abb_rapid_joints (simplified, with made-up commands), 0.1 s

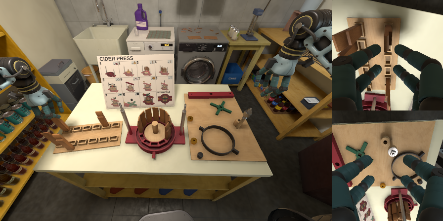R joints 89 65 -68 76 -95 110 19, 499 -448 1104, -1 1 -100, -99 15 1, 45, tips 19 -30 131, 19 30 131, -19 30 131, -19 -30 131. L joints 96 54 -101 58 -84 87 6, 562 445 993, 0 0 -100, 100 3 0, 19, tips 19 17 131, 19 -18 131, -19 -18 131, -19 17 131. Torso joints 728. Base. Head -6 48. Camera 133 -9 1427, 67 -7 -74, -11 -99 0
T_ROB_R: MoveAbsJ [88.7,64.9,-67.8,76.3,-95.2,110.3,19.2], v10, fine, tool0;
T_ROB_R: g_MoveTo 44.7;
T_ROB_R: Set_thumb [18.6,-30.4,130.6];
T_ROB_R: Set_index [18.6,30.4,131.0];
T_ROB_R: Set_middle [-18.6,29.5,130.8];
T_ROB_R: Set_ring [-18.6,-30.2,131.1];
T_ROB_L: MoveAbsJ [95.9,53.5,-100.8,58.4,-83.9,86.8,5.9], v10, fine, tool0;
T_ROB_L: g_MoveTo 18.8;
T_ROB_L: Set_thumb [18.6,17.4,131.2];
T_ROB_L: Set_index [18.6,-17.6,131.2];
T_ROB_L: Set_middle [-18.6,-17.5,131.4];
T_ROB_L: Set_ring [-18.6,17.2,131.0];
Set_torso [727.7];
Set_base [0.0,0.0,0.0];
Set_head [-6.3,47.5];

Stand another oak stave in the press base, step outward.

T_ROB_R: g_MoveTo 44.6;
T_ROB_R: Set_thumb [18.6,-31.2,130.5];
T_ROB_R: Set_middle [-18.6,29.9,130.8];
T_ROB_R: Set_ring [-18.6,-29.7,131.2];
T_ROB_L: MoveAbsJ [96.0,53.7,-100.8,58.8,-83.9,86.8,6.1], v20, fine, tool0;
T_ROB_L: g_MoveTo 18.5;
T_ROB_L: Set_thumb [18.6,17.3,131.2];
T_ROB_L: Set_index [18.6,-17.9,131.3];
T_ROB_L: Set_middle [-18.6,-17.2,131.5];
T_ROB_L: Set_ring [-18.6,17.1,131.3];
